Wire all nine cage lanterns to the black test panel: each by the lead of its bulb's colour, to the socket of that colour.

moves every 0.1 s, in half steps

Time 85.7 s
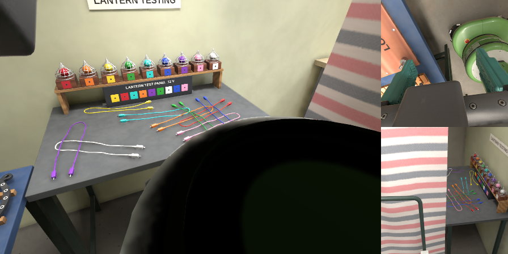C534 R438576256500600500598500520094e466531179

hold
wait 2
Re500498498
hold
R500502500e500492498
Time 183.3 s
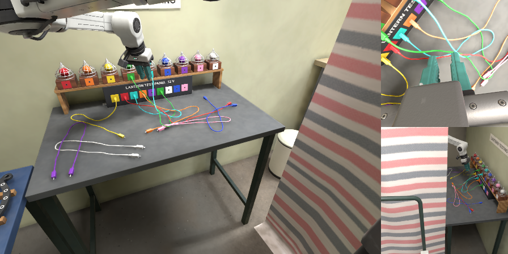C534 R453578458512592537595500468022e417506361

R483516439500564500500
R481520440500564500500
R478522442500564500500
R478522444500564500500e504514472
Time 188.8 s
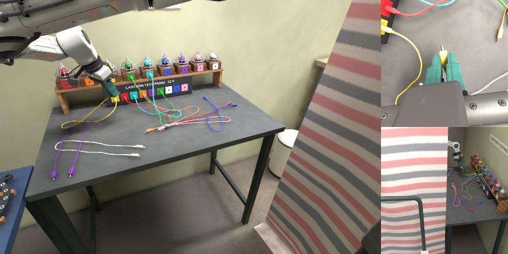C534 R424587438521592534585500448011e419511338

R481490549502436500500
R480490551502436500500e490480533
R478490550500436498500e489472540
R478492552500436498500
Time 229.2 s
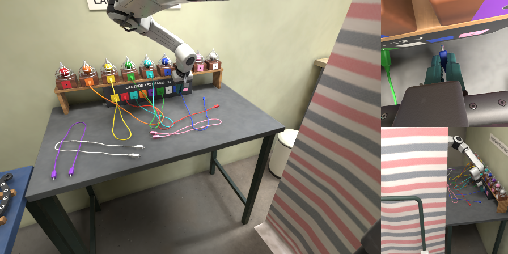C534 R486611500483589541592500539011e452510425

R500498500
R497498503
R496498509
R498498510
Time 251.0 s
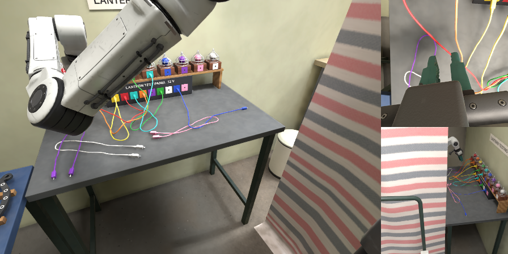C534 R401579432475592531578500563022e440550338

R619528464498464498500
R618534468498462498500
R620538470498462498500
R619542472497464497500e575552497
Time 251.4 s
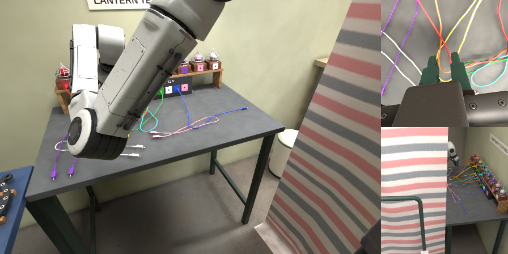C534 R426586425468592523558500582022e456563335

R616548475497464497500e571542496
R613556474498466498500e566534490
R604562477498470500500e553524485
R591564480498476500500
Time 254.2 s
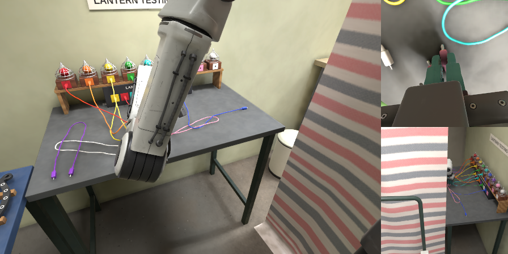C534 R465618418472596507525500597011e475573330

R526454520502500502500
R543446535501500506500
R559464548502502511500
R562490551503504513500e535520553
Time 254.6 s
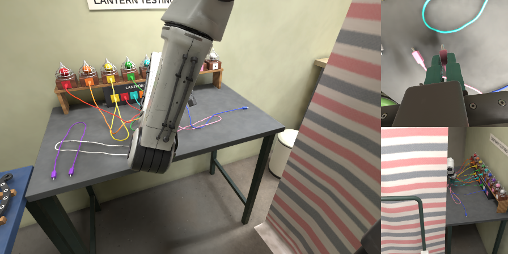C534 R475609426468594508526500597011e478576340

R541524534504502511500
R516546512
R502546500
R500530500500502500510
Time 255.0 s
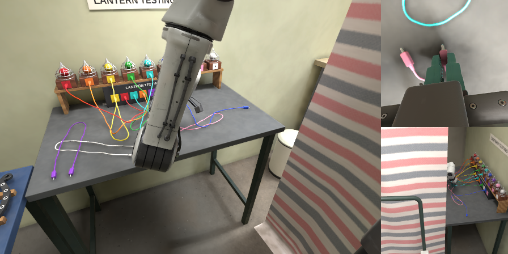C534 R479617429464593510526500596011e480577342

R500514500
hold
hold
R500500500
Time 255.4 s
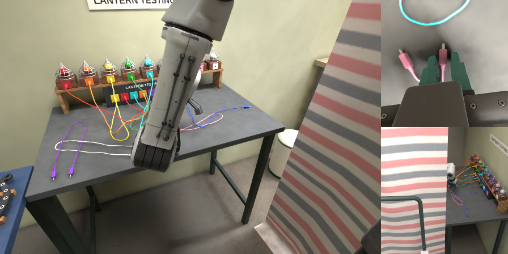C534 R479618429464593510527500596022e480577342

hold
R500498500
R500488500
R500476500
R500462500
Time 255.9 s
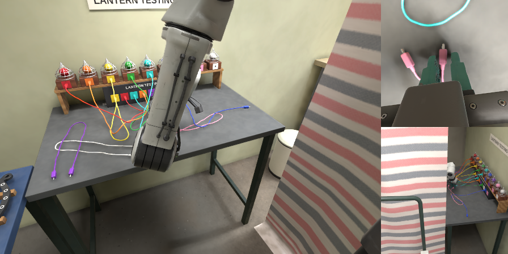C534 R478616429464593510527500596022e480577342

R502454500
R502468500
hold
hold
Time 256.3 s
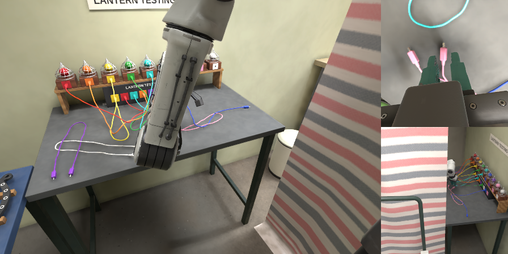C534 R479610429464593510527500596022e481577344

hold
hold
hold
R498500500
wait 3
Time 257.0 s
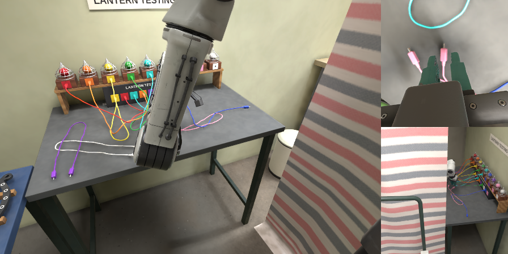C534 R478610429464593510527500596022e481577344

R498514498500508500500e495496487
R497526495500518500500
R495536495500524500500
R495538495500526500500
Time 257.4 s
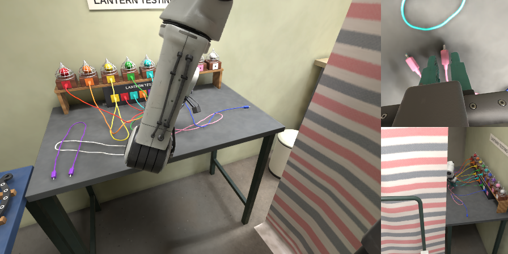C534 R478616428465593514540501592022e477575340

R498534498500520498500
R500526498500510498500
R500516500
hold
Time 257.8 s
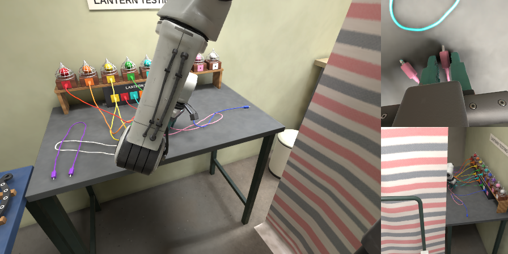C534 R477621428467593517546500589022e473573337

R500500500
R500498500500500500478
hold
hold
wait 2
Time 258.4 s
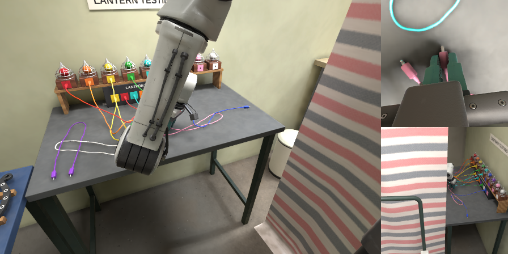C534 R477621428467593517546500589014e473573337

hold
hold
hold
R501482504
R502462511500502500500
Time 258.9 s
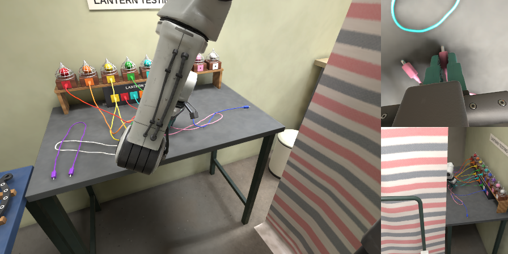C534 R477618428467593517546500589013e473574338

R505440524500508500500e520514527
R511422543502514502500e534520547
R521418570502522502500e559528575
R531426589500526502500e595532596
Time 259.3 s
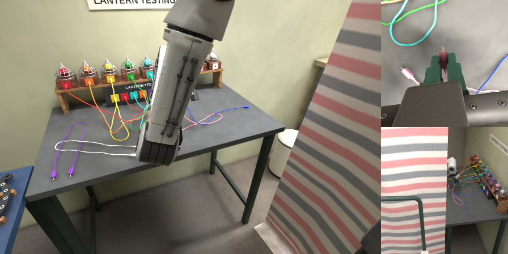C534 R480602440469593521557500582013e481578348

R534452586500526500500e614526585
R532476575502522502500
R530488566502520502500
R535496572502522502500e645490564
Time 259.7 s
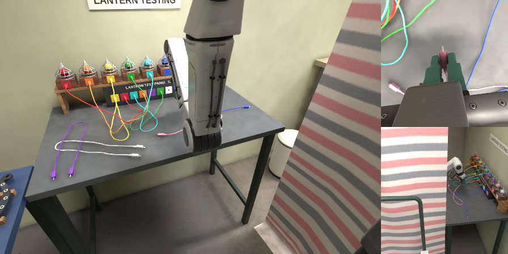C534 R488597456474593526570500571013e509581364

R540500593502528502500e628474578
R541502616502534502500e602462593
R542506629502536502500e576456597
R534516629504534501500e548454593
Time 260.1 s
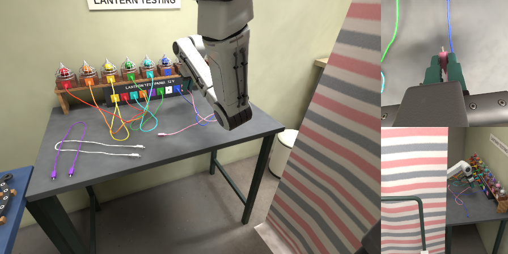C534 R497599480480593531585500552013e532574383

R520528619504530501500e524458583
R505538606504524501500e504462573
R495544585504516501500e493470558
R492542562502508500500e490478543
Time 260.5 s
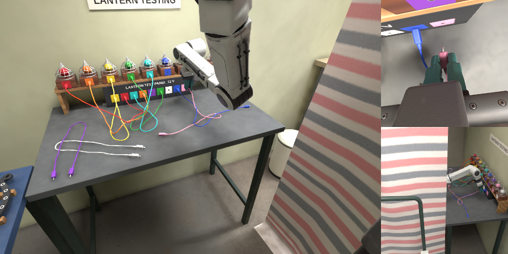C534 R498607500485593535592500539013e535565399

R493536537
R495526521
R496514509
hold
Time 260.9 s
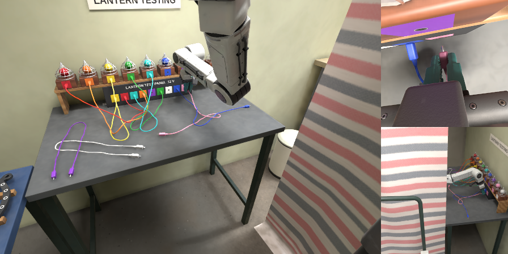C534 R497611504485592535592500538013e534563404

hold
R499496506502500502500
R495494513
R495496513
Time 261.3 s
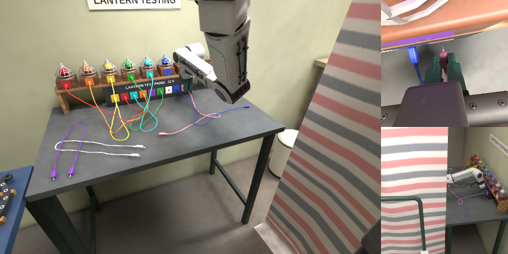C534 R496611506485592536592500538013e534563405

R496498509
R496500509
R495498511
R495498513
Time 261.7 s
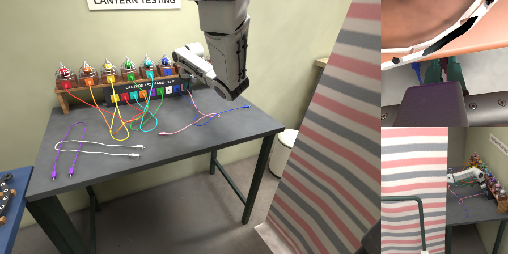C534 R495611508485592535592501538013e534561407

R494498517
R492498519
R492498519
R494498517
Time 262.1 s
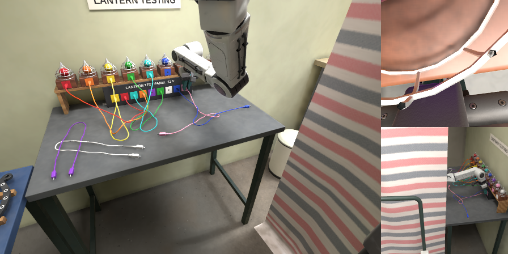C534 R495611509485593534592501538013e533559409

hold
hold
R498498510
R499498504506500501510
R500498502
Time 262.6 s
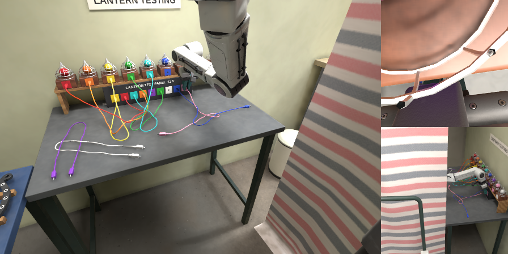C534 R495611509485593535592501539013e533560409

hold
hold
hold
hold
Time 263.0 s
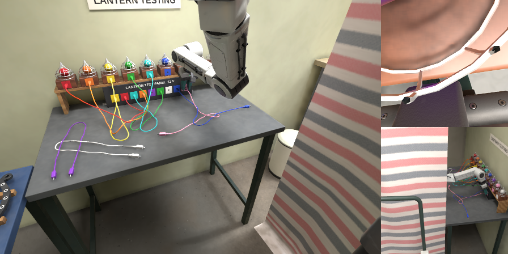C534 R495611510485592536592500539023e533560409

hold
hold
R502500498
hold
R500500498
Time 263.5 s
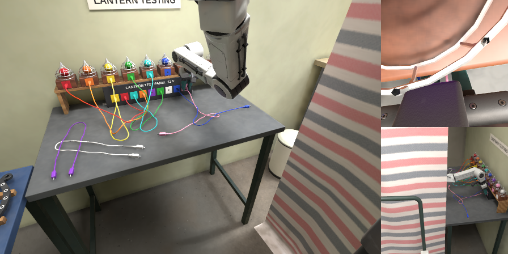C534 R495611509485592536592500539023e534560408

hold
hold
R502484490
R505468477e504512481
R510460449500494500500e509526459
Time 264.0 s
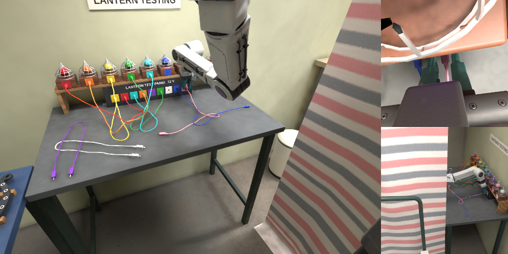C534 R495607507485592536592500539023e534561406

R512464423500486500500e514536440
R509474399500474500500e512544419
R502484382498462500500e501546408
R491492377498454500500e485546404
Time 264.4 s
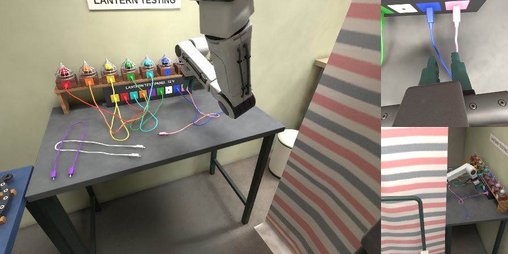C534 R497601487478592533584500554023e536570390

R481498379498450498500e470542409
R470502380498448498500e454538414
R464502387498448500500e438532422
R468502408498458500500
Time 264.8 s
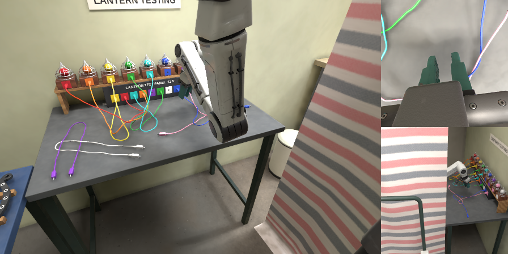C534 R492601462469592523559499581023e526579371

R475502431498468500500
R478502444498472500500e387512466
R479502448498472498500
R478502454498476500500
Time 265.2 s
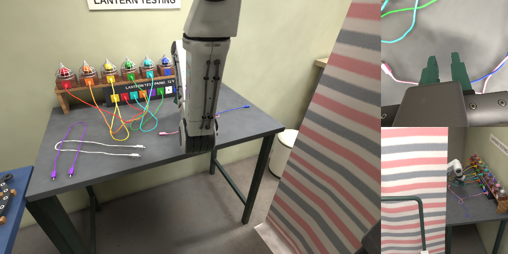C534 R487601449465592516540499592023e501581362

R484504462498482500500
R489506467498486498500e463494481
R487506468498488498500e493500478
R489504469498488500500e517504477
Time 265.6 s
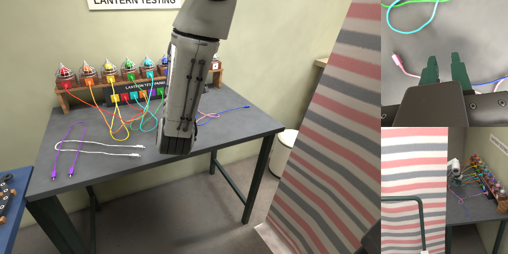C534 R484602442464592512529500596023e491580358

R490502471500486500500e530506478
R488502473500486500500e530504478
R486502470500486500500e528504478
R483506459500484500500e517502469
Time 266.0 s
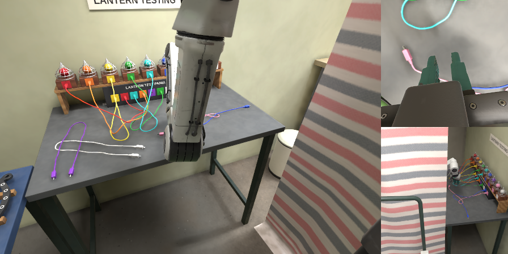C534 R481603435463592508520499598023e497581353

R478514446498478500500e504500456
R475518437498476500500e493496449
R476522435500476500500e478492444
R477528439500478500500e462486442
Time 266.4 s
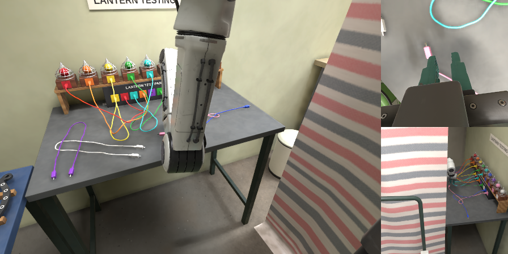C534 R477606423462592502503499600023e495580342

R480528452500486500500e455484453
R487524468500492500500e461486466
R492514482e475492482
Re491496494
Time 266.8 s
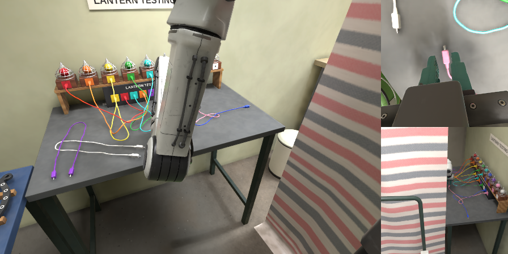C534 R473611415462592499496499600023e487578334

hold
hold
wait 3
R500500502
hold
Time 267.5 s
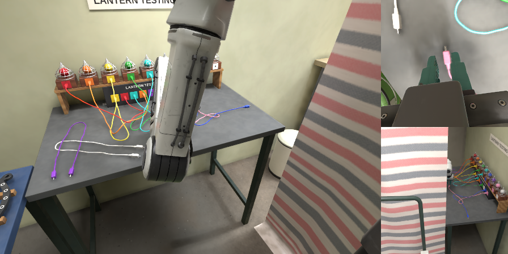C534 R473611415462592499496499600023e487577334

hold
hold
R502510500499500496500
R502524500499502494500e488496497
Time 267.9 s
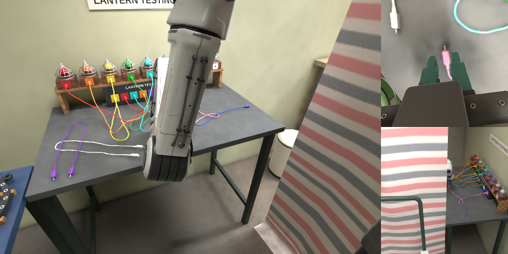C534 R473613416464593499496500600023e487578334

R502532500500504492500e479494495
R504534501500504492500e483494494
R502528500
R502520500
